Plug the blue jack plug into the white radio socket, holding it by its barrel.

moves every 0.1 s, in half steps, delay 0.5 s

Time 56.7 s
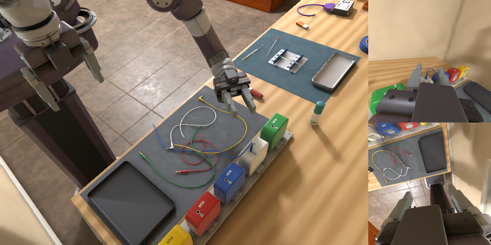C550 R435588349500600500428500431094e378491355 L525632364520501402402501480040e479573422

L420522517540498508500
L398532521553498512500
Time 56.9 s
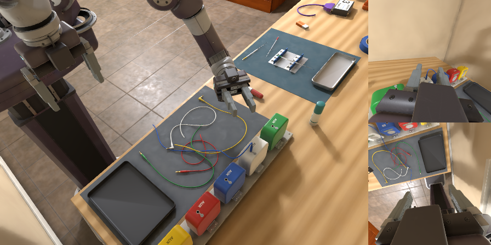C550 R435588349500600500428500431094e378491355 L525632364520500402402501480040e479572422

L390540524561498514500
L392542524563500514500
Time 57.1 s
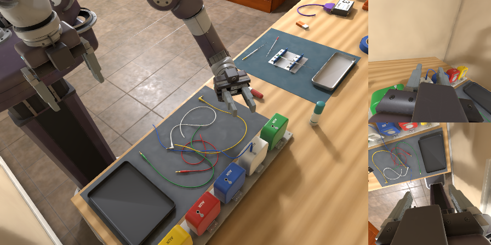C550 R435588349500600500428500431094e378491355 L525632364520501402402501480037e479572422

L402544520561500516500
L410546519561500516500
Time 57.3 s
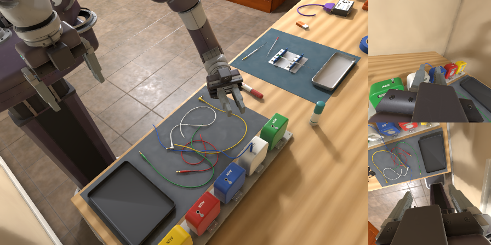C550 R435588349500600500428500431094e378491355 L518634365521513403402501479026e477566423

L422546517563498516500
L432542517563498516500
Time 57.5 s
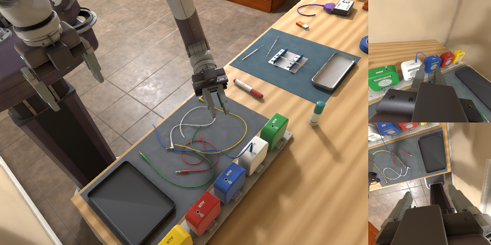C550 R435588349500600500428500431094e378491355 L507638368521533408403501478026e474556423

L440540516564498518500
L449540512562496518500
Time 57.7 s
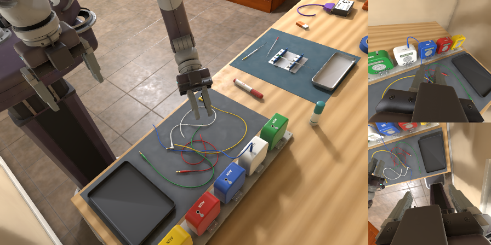C550 R435588349500600500428500431094e378491355 L496643371520554418403501477026e469546421

L455542511561496516500
L461548510559498515500
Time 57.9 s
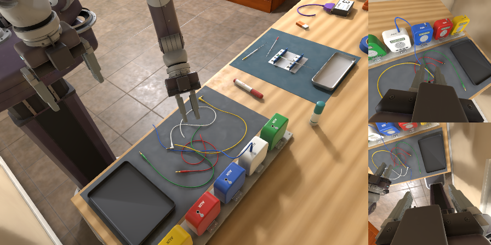C550 R435588349500600500428500431094e378491355 L487648373517572433403500477026e464540416

L467554508544498511500
L472556505526498508500
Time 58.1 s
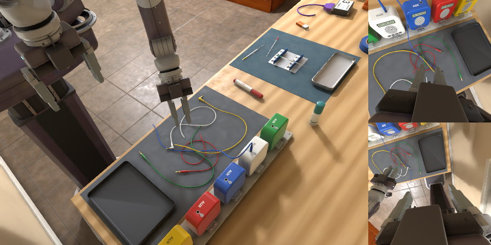C550 R435588349500600500428500431094e378491355 L481653374512586451403500476026e460536410

L482544503511498502500
L490528504504500499500
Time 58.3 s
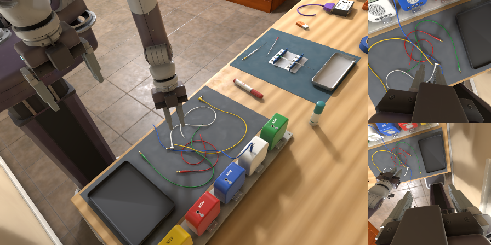C550 R435588349500600500428500431094e378491355 L476657376507596472403499474026e459534401

L496510503
hold
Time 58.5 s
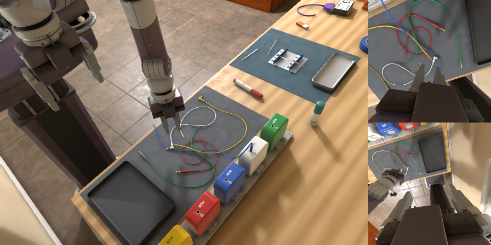C550 R435588349500600500428500431094e378491355 L472663377502600492404500473026e461536391

hold
hold
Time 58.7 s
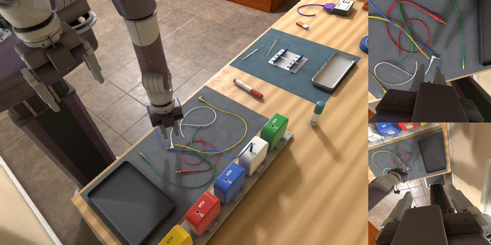C550 R435588348500600500428500431094e378491355 L470669377499600499404499472026e463541384

hold
L496500501500500500489
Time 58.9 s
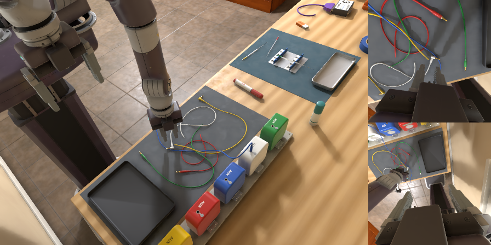C550 R435588349500600500428500431094e378491355 L469672377500600500404500472026e462545383

L496504501500504500500
L498508500500506500500
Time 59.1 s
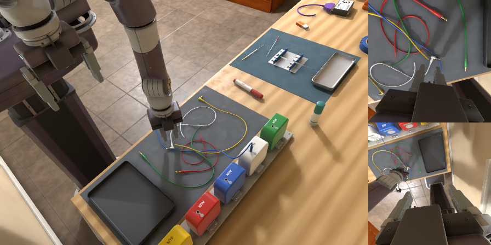C550 R435588349500600500428500431094e378491355 L469672377500600500404500472026e462545383

L498508500500508500500
L498508498498510500500
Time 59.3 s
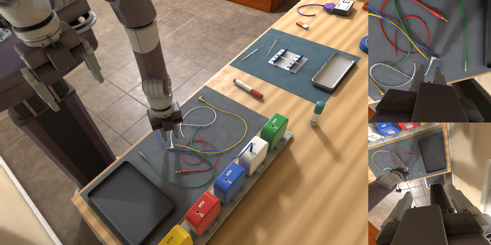C550 R435588349500600500428500431094e378491355 L469672377500600500404500472026e462545383

L496508499498510500500
L496508501500508500500
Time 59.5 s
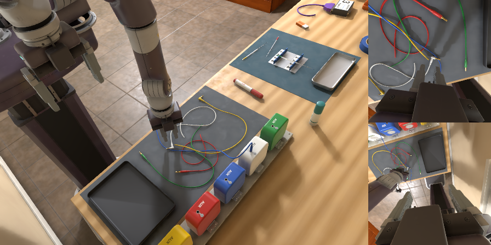C550 R435588349500600500428500431094e378491355 L469672377500600500404500473015e462545383

L496506501500506498500
L498508500
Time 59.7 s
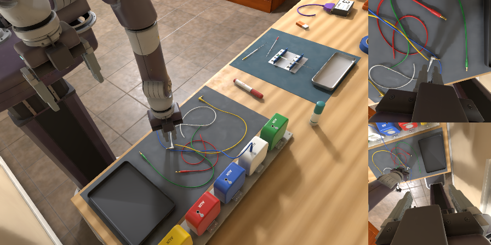C550 R435588349500600500428500431094e378491355 L469673377500600500403500475015e463546383

L498508500
L498510500
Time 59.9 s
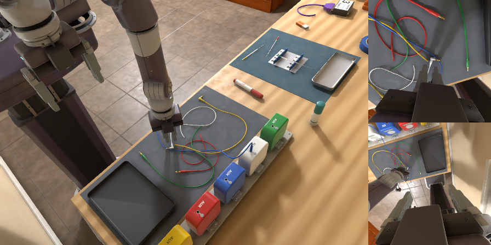C550 R435588349500600500428500431094e378491355 L469674377499600499402499479015e463547383

L498510500
L498510500
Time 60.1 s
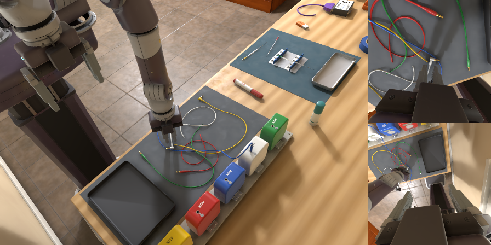C550 R435588349500600500428500431094e378491355 L469675377499600500402499482015e463548383

L498508500
L498508500
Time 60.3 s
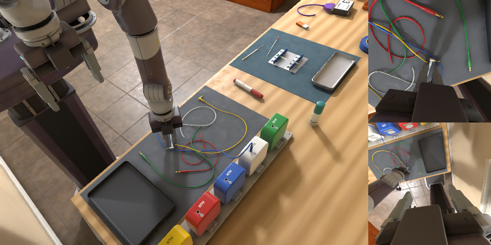C550 R435588349500600500428500431094e378491355 L469677377500600499402500483015e462549383

L498510500
L498498500
